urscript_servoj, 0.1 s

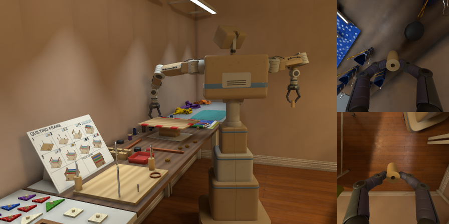R joints 109 65 -124 72 -76 13 28, 363 -567 184, 0 0 -100, 37 93 0, 22, tips 0 -20 145, 0 19 147. L joints 84 65 -122 60 -54 15 27, 332 605 60, 0 0 -100, -44 90 0, 23, tips 0 20 145, 0 -20 146. Torso joints 587. Base. Camera -1995 363 548, 98 5 -18, 5 -100 -3
servoj([1.9049, 1.1385, -2.1719, 1.2569, -1.3202, 0.2234, 0.4876]) # right
rq_move(210) # right
set_thumb([0.000, -0.020, 0.145]) # right
set_index([0.000, 0.019, 0.147]) # right
servoj([1.4577, 1.1273, -2.1254, 1.0487, -0.9498, 0.2672, 0.4727]) # left
rq_move(209) # left
set_thumb([0.000, 0.020, 0.145]) # left
set_index([0.000, -0.020, 0.146]) # left
set_torso([0.587])
set_base([0.000, 0.000, 0.0000])

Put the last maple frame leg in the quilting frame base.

servoj([1.9135, 1.1297, -2.1407, 1.3829, -1.3346, 0.1899, 0.5124]) # right
rq_move(239) # right
set_thumb([0.000, -0.008, 0.141]) # right
set_index([0.000, 0.001, 0.139]) # right
servoj([1.5892, 1.1859, -2.0992, 1.2040, -1.0809, 0.1846, 0.4782]) # left
rq_move(238) # left
set_thumb([0.000, 0.009, 0.141]) # left
set_index([0.000, -0.002, 0.140]) # left
set_base([0.000, 0.000, -0.0003])
